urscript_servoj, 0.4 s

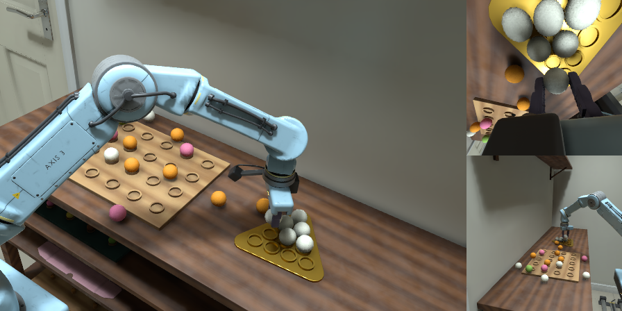R joints 23 46 -23 76 -1 72 -14, 559 -355 72, 1 0 -100, -81 -59 -1, 35. Torso joints 437. Base. Camera -147 -617 758, 71 38 -59, 52 -85 8
servoj([0.4012, 0.8035, -0.3958, 1.3230, -0.0204, 1.2584, -0.2495])
rq_move(131)
set_torso([0.437])
set_base([0.000, 0.000, 0.0000])

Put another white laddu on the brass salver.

servoj([0.4010, 0.8176, -0.3901, 1.3417, -0.0014, 1.2201, -0.2402])
rq_move(141)
